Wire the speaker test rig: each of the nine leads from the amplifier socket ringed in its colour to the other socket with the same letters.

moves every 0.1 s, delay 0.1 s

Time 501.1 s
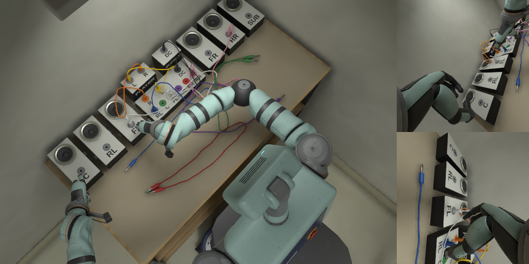C571 R456825372510588547402501518048t513498604i513581604m505537563e538791388 L411800310492597524529526408013t514478590i514443591m506463562e446757208

R495507492484508504500
R495507492484507505500
R495508492484507505500
R495508493484507505500
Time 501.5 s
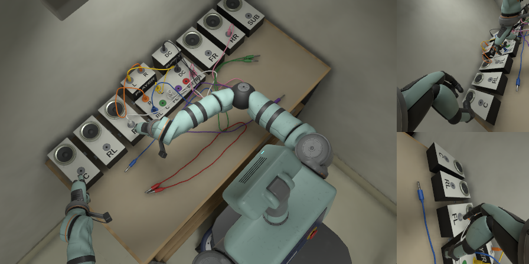C571 R454829368508597523404501529048t513498604i513581604m505537563e538794387 L411800310492597524529526408013t514478590i514443591m506463562e446757208

R495508493485507506500
R495508492485507507500
R496509492485507507500
R496509492485507507500
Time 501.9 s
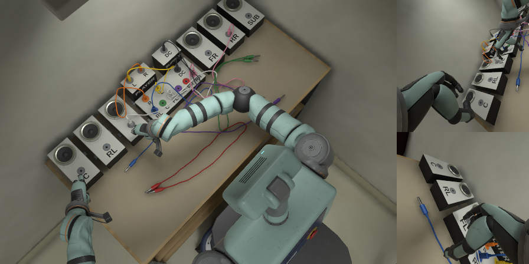C571 R450834363501600499408501539048t513498604i513581604m505537563e539800386 L411800310492597524529526408013t514478590i514443591m506463562e446757208

R496509491485507508500e506514499
R497509491485507508500
R498510490486507508500
R499510489486507509500
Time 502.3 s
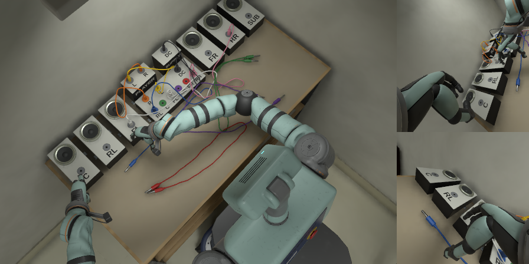C571 R448838359488597477413501549048t513498604i513581604m505537563e542806386 L411800310492597524529526408013t514478590i514443591m506463562e446757208

R499510489486507510500
R499510489486507510500
R500510489487507509500
R500509489489506509500
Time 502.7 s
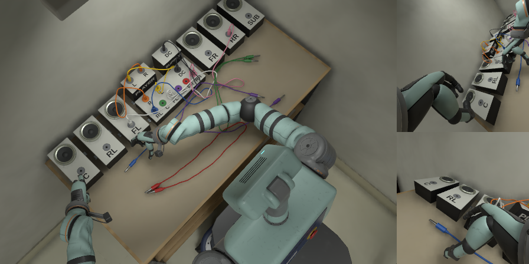C571 R446843353472587460419501558048t513498604i513581604m505537563e547816384 L411800310492597524529526408013t514478590i514443591m506463562e446757208

R500506491492505507500
R500503495494503504500
R501501498497501502500
hold
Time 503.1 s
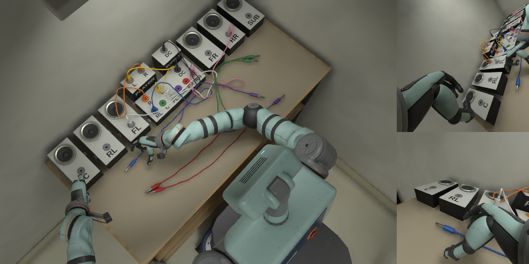C571 R445846350462579452422501563048t513498604i513581604m505537563e550824381 L411800310492597524529526408013t514478590i514443591m506463562e446757208

hold
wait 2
R499499496498501498500
R497500492496501495500
R494502489494501493500
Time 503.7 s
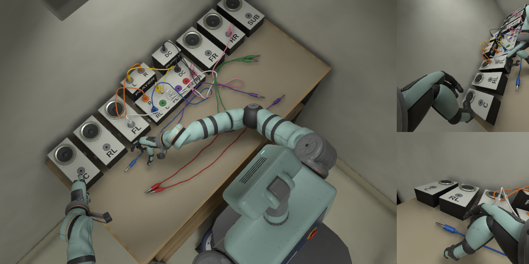C571 R445846349463579451423502563048t513498604i513581604m505537563e550824380 L411800310492597524529526408013t514478590i514443591m506463562e446757208

R493503487493501492500
R496506491495500494500
R499508496497500497500
R502508498
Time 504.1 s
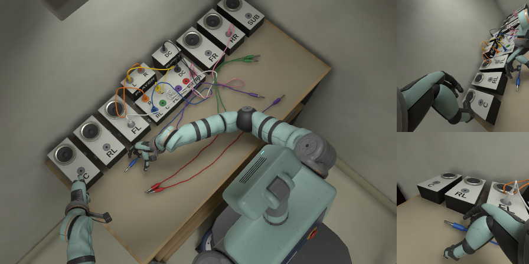C571 R443849344471578445424516563048t513498604i513581604m505537563e544822377 L411800309492597524529526408013t514478590i514443591m506463562e446757208

R505506497
R509503494
R511501491
R510500492
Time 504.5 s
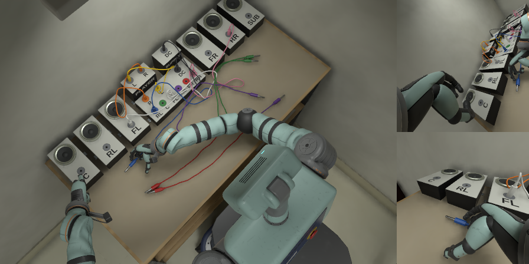C571 R444852343471578444424517563048t513498604i513581604m505537563e546824376 L411800310492597524529526408013t514478590i514443591m506463562e446757208

R508499494
hold
R503498499
hold
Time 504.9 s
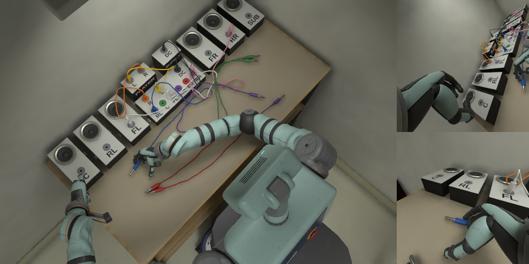C571 R447852340471578444424517563048t513498604i513581604m505537563e547826376 L411800310492597524529526408013t514478590i514443591m506463562e446757208

hold
hold
R501495500t500501498i500497497
R501492501501500501500t500506493i500491489e498495504
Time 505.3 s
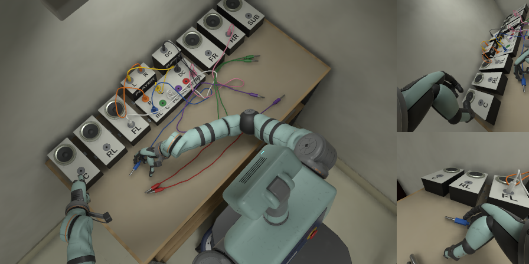C571 R447852340471578444424517563048t513498604i513581604m505537563e547826376 L411800310492597524529526408013t514478590i514443591m506463562e446757208

R501489505502500502500t500511487i500488488
R500487509503500504500t500511488i500490490
R499488513505500507500t500510492i501490496
R499491516506500508500t500509497i501491499
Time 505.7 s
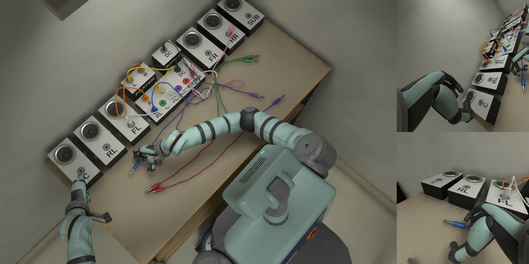C571 R447848342469578446424513564031t513508594i513568593m505537563e548824378 L411800310492597524529526408013t514478590i514443591m506463562e446757208

R499494514506500507500t502511499i501495500
R500496510504500505500t501506500i501495500
R501497505t500501500i500496500
hold
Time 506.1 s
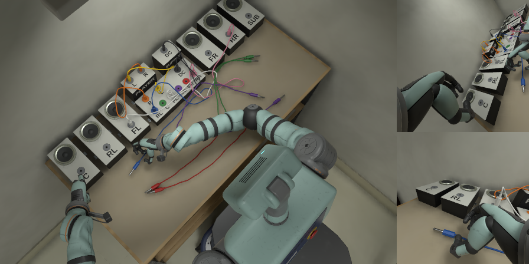C571 R446846348461579452423500564017t514519591i514560592m505537563e550825380 L411800310492597524529526408013t514478590i514443591m506463562e446757208

Rt500500499i500498500
Rt501503500
Rt500500499i500498499
Rt500503499i501495498m500500498
Rt500501500i500499500m501500500
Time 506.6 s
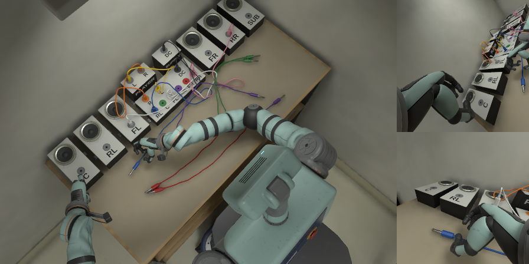C571 R446846349460579453423500564014t514520591i514557592m505537563e550825380 L411800310492597524529526408013t514478590i514443591m506463562e446757208

Rt500504499i500497499m500500499
R501499499t500501501i499502501m500500501
R498502497500498500500i500502500
R495506494500496500500
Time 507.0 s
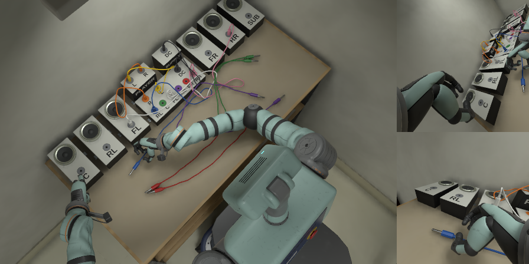C571 R446846348460579453423500564010t514522590i515554591m505537562e550825380 L411800310492597524529526408013t514478590i514443591m506463562e446757208

R492512491501494500500
R490516489501493500500
R492517491500494500500
R496515494
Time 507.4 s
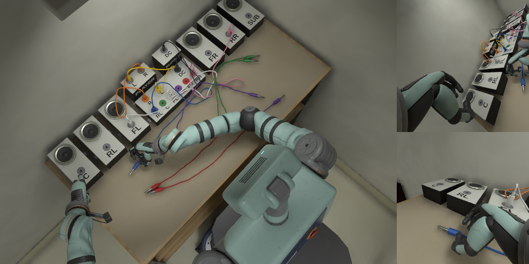C571 R442852345465579450418500557012t514522591i515557591m505537562e547824377 L411800310492597524529526408013t514478590i514443591m506463562e446757208

R499510497500499501500
R501505500
hold
hold
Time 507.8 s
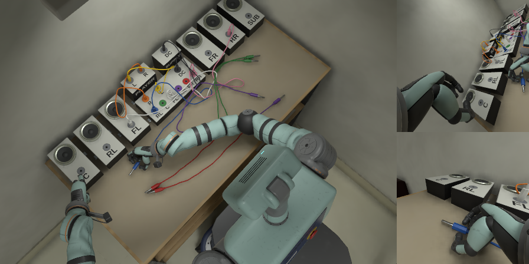C571 R440857343466579449416500555012t514522591i515557591m505537562e546826375 L411800310492597524529526408013t514478590i514443591m506463562e446757208

R501499500
hold
hold
Rt501504499i500497500
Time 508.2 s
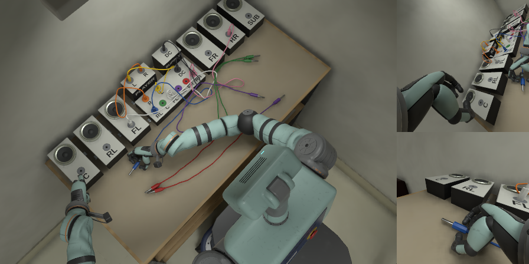C571 R440857343466579449416500555012t514522591i515557591m505537562e546826375 L411800310492597524529526408013t514478590i514443591m506463562e446757208

Rt501505499i500495500
Rt501505500
Ri500495500
Ri501495500
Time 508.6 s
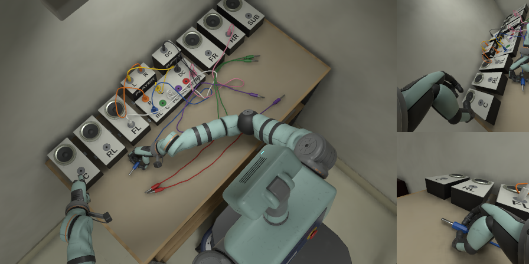C571 R440857343466579449416500555005t515526590i515553591m505537562e546826375 L411800310492597524529526408013t514478590i514443591m506463562e446757208

Rt500501500
Rt500498499i500499499
Rt501508495i502492495m500500499
Rt502516490i503485490m500500497
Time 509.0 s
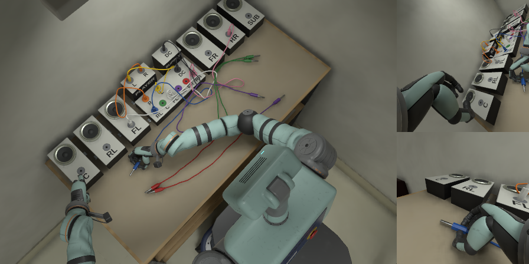C571 R440857343466579449416500555005t515526591i515550591m505537562e546826375 L411800310492597524529526408013t514478590i514443591m506463562e446757208

Rt503520488i504482488
Rt502517491i503484490m500500497
Rt501514493i502486492m500500497
Rt501510496i502490495
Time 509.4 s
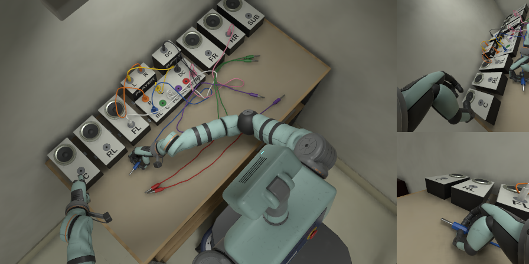C571 R440857343466579449416500555002t515528590i515549591m505537559e546826375 L411800310492597524529526408013t514478590i514443591m506463562e446757208

Rt501509496m500500497
hold
Rm500500498
R501496500m500500498
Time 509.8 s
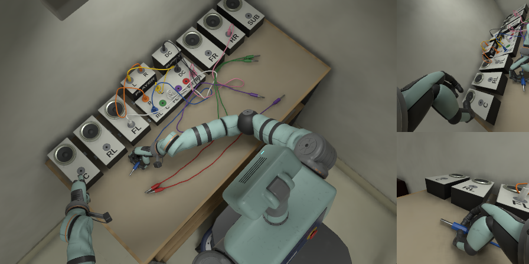C571 R440857343466579449416500555002t515528590i516549592m505537556e546826375 L411800310492597524529526408013t514478590i514443591m506463562e446757208

R501493500
R502488499
R502483499501499500500m500501498
R500478500502498498500
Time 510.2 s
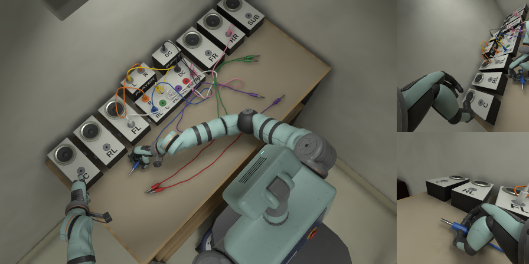C571 R440854343466579449416500555002t515528590i516549592m505537554e546825376 L411800310492597524529526408013t514478590i514443591m506463562e446757208

R499475501505496497500e488478508
R498474500508494495500
R497474499511492493500
R497475499513491493500
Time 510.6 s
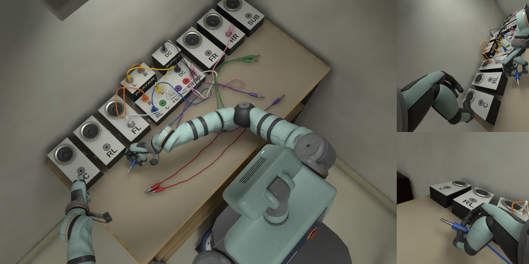C571 R439844343475585455413500549003t515528590i516549592m505538552e542817379 L411800310492597524529526408013t514478590i514443591m506463562e446757208

R497476500514491494500
R497476500514490494500
R497476499515490494500
R497479499515491494500
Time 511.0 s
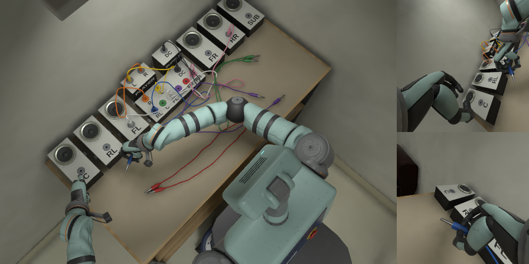C571 R438835344489595472406500535003t515528590i516549592m505538552e534804379 L411800310492597524529526408013t514478590i514443591m506463562e446757208

R496482499515491495500
R497486499515490496500
R498490499515490497500
R498492499515491497500
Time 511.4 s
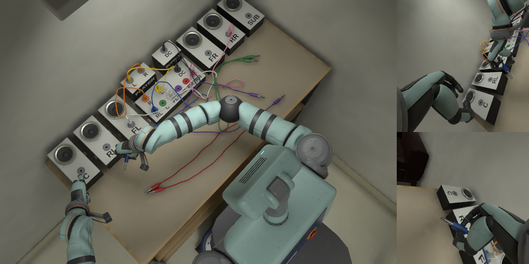C571 R436828344499600494402500521003t515528590i516549592m505538552e527794375 L411800310492597524529526408013t514478590i514443591m506463562e446757208

R497493499516491498500
R498493499516490499500
R498494499516490499500
R498494499516491499500
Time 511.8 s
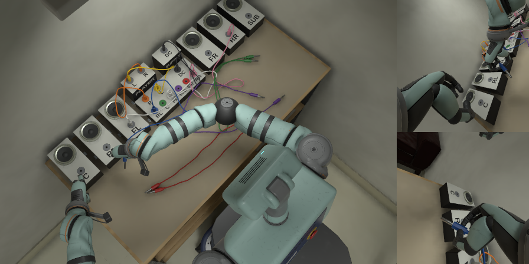C571 R435826344501598518400500506003t515528590i516549592m505538552e524789371 L411800310492597524529526408013t514478590i514443591m506463562e446757208

R499494499515491500500
R499494498515491501500
R499494499516490501500
R499494499516490501500
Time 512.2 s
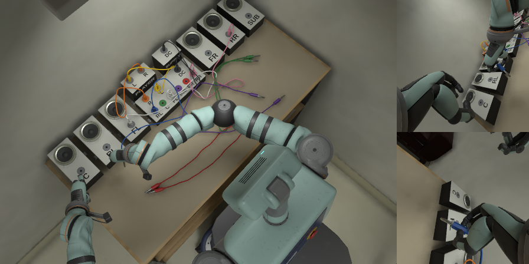C571 R433824345497591541400500492003t515528590i516549592m505538552e521787368 L411800310492597524529526408013t514478590i514443591m506463562e446757208

R498494500515491502500
R496495502515491503500
R494496504515491503500
R489498509513491504500
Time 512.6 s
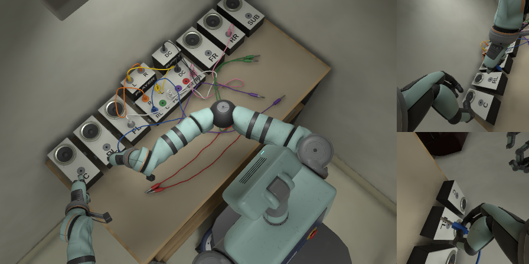C571 R431822346487579560403501478003t515528590i516549592m505538552e521785367 L411800310492597524529526408013t514478590i514443591m506463562e446757208

R482500515512492504500
R477502520512493504500
R476503521511493504500t501512494i502488493
R478505519509493504500t502514493i503486491
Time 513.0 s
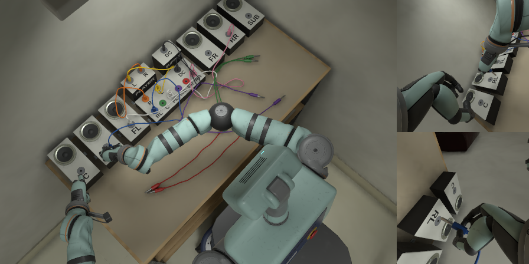C571 R421823353475566571406501466003t515528590i516549592m505538552e519785364 L411800310492597524529526408013t514478590i514443591m506463562e446757209

R483507515507495503500t502516491i503484489
R490509510504497502500t503518489i503483487
R496509505502498502500t503520488i505481486
R500507502t502518490i504483488
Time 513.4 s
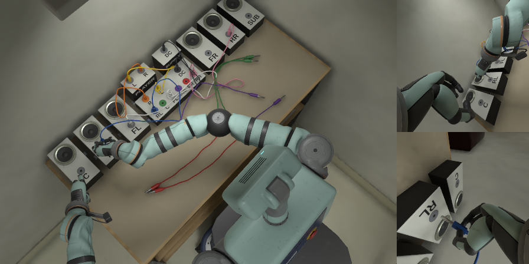C571 R414826359468558575408501460002t516528590i515548591m505538552e518787360 L411800310492597524529526408013t514478590i514443591m506463562e446757208

R502504500t501514493i503487491m500500499
R502501500t500509495i502490494
Rt500509496i502491495
hold
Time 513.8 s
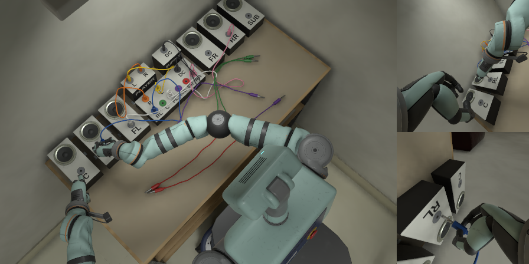C571 R413829359467557575408500460003t516528590i515548591m505538552e518789359 L411800310492597524529526408013t514478590i514443591m506463562e446757208

Rm500500501
hold
hold
hold
hold
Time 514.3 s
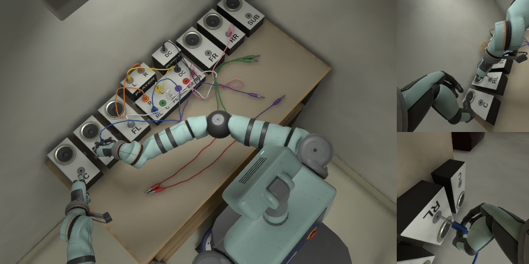C571 R413829359467557575408500460003t515528590i516548592m505538552e518789359 L411800310492597524529526408013t514478590i514443591m506463562e446757208

R503499499503500502500e499499498
R503500499507500504500
R503501498511500507500
R503503497513500508500
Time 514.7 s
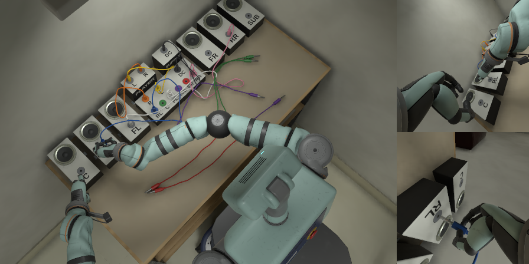C571 R413829359465550579408499460003t515528590i516548592m505538552e518789359 L411800310492597524529526408013t514478590i514443591m506463562e446757208

R503504498510500506500
R502503499506500504500
R502503499504500502500
R503502500
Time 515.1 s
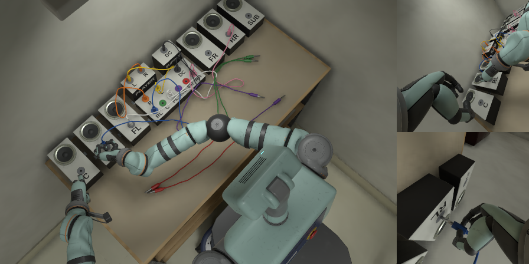C571 R413831359461536585409497460003t515528590i516549592m505538552e518793358 L411800310492597524529526408013t514478590i514443591m506463562e446757208

hold
R502499500t502511494i502488492
R502499500t502513493i502487491
hold
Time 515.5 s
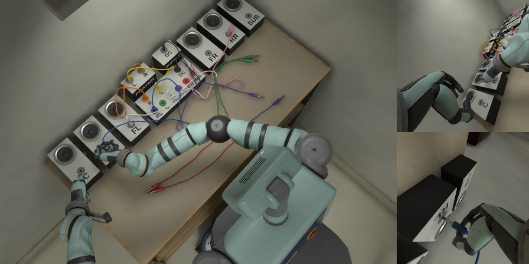C571 R414832359461536585409497460003t516528590i515548591m505538552e518794357 L411800310492597524529526408013t514478590i514443591m506463562e446757208

Rt501509496i502491494
hold
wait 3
R501500501
R501503501
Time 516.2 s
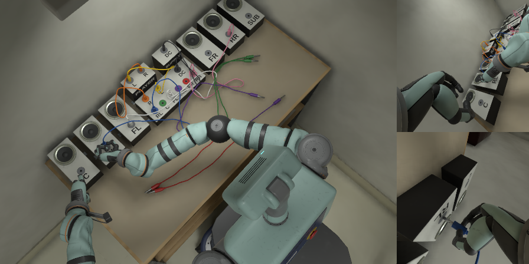C571 R414832359461536585409497460003t516528590i515548591m505538552e518794357 L411800310492597524529526408013t514478590i514443591m506463562e446757208

R501505501
R501506501
R501507500t501510496i502490494
R502507500t502512494i503488492
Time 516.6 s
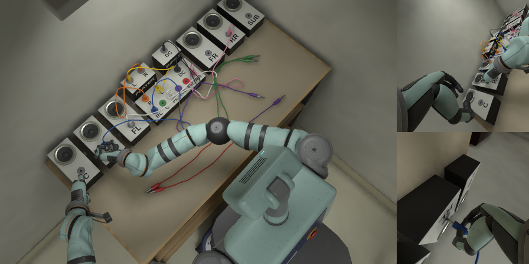C571 R413834359461535585409497460003t515528590i515549591m505538552e518795356 L411800309492597525529526408013t514478590i514443591m506463562e446757208

Rt502514493i503486491
Rt503516492i504484489
Rt503518490i504482487
Rt503520488i505481485
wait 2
R502500500t501511495i502489494
R502498500t500499500i500499500
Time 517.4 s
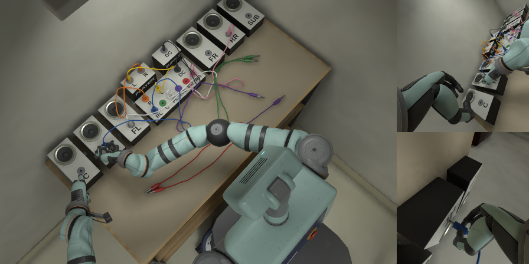C571 R413835359461536585409497460002t515528590i515549591m505538552e518796355 L411800309492597524529526408013t514478590i514443591m506463562e446757209

Ri500501500
R502498501500500501500t500498500i499502500
R502494501t500498500i499502500
R503490501t500497500i500503500
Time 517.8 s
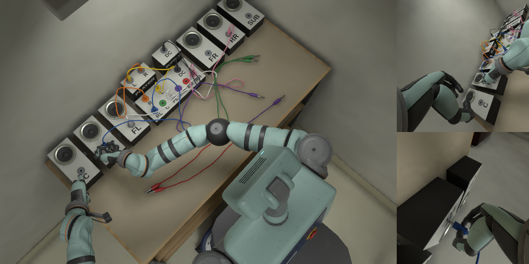C571 R413835359461536585409497459005t515526590i515550592m505538552e518796355 L411800310492597524529526408013t514478590i514443591m506463562e446757209

R503488501t500497500
R502489500t500499500i500502499
R502492501i499502499m500499502
Rt500501500i499502500m500499505
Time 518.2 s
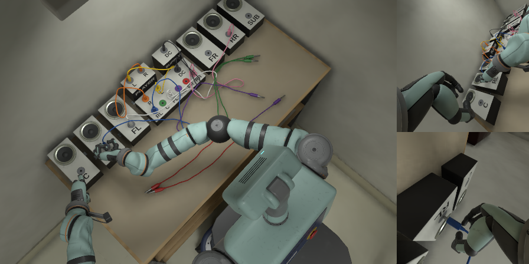C571 R413831359461536585409497460009t515524590i515553591m505538553e518794357 L411800310492597525529526408013t514478590i514443591m506463562e446757208

Rm500498506
Rm500499506
Rt500502500i500498500m500500506
Rt500505500i501495500
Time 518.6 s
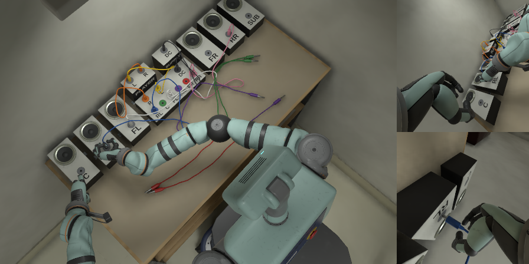C571 R413831360461535585409497460008t515524590i514555591m505536559e518794358 L411800310492597524529526408013t514478590i514443591m506463562e446757208

hold
Ri501495500
Ri500495500
Ri500495500
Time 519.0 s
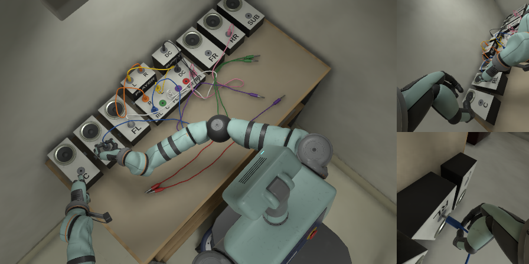C571 R413831360461535585409497460001t515529590i516549592m505536562e518794358 L411800310492597524529526408013t514478590i514443591m506463562e446757208

Rt500502500i500495500
R502498500t500503501i500501500
Rt500504500
Rt500501499i500497498
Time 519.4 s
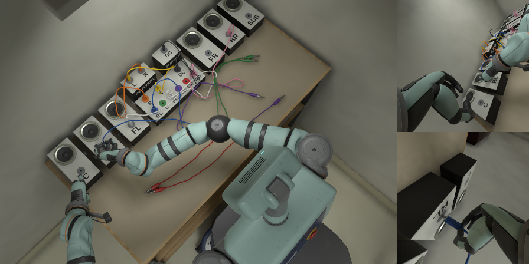C571 R413831359461535585409497460000t515531591i515548592m505536562e518794358 L411800309492597525529526408013t514478590i514443591m506463562e446757208

Rt501504497i502491496m500500498
Rt501507495i502487493m500500497
Ri502490495
Rt501507497m500500497
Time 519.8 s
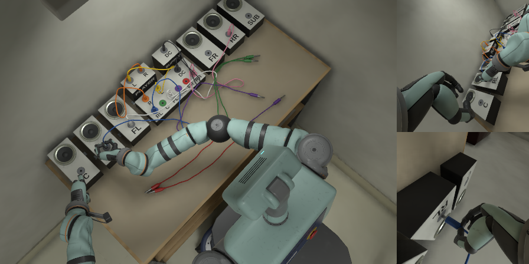C571 R413831360461535585409497460000t515531590i517545591m505536560e518794357 L411800309492597525529526408013t514478590i514443591m506463562e446757209

Rt500508496i500491495m500500497
Rt501509495i501490494
Ri501489494m500500497
hold
Rt502512493i502487491m500500497
